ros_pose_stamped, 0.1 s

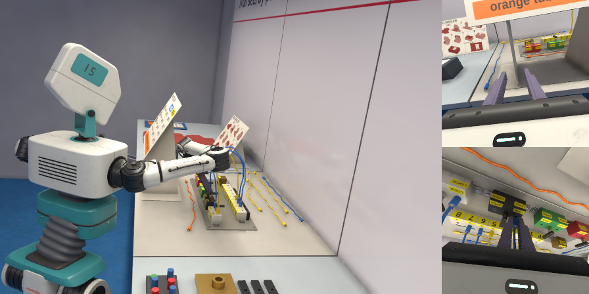R 547 -331 80, 39 -36 -85, 68 74 0, 13. L 670 168 93, 52 -82 -24, -84 -54 0, 44. Base. Camera -1082 -950 752, 91 33 -25, 36 -93 11
right_pose: {position: {x: 0.5466, y: -0.3308, z: 0.0801}, orientation: {x: 0.349, y: 0.895, z: -0.098, w: 0.258}}
right_gripper: {position: 0.0126}
left_pose: {position: {x: 0.6698, y: 0.1677, z: 0.0925}, orientation: {x: 0.691, y: -0.378, z: 0.541, w: 0.295}}
left_gripper: {position: 0.0437}
base: {forward: 0.0000, left: 0.0000, turn_left: 0.000}

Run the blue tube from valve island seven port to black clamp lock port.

right_pose: {position: {x: 0.5466, y: -0.3308, z: 0.0721}, orientation: {x: 0.349, y: 0.896, z: -0.097, w: 0.256}}
right_gripper: {position: 0.0000}
left_pose: {position: {x: 0.6702, y: 0.1676, z: 0.0922}, orientation: {x: 0.691, y: -0.378, z: 0.541, w: 0.295}}
base: {forward: -0.0001, left: 0.0001, turn_left: 0.000}
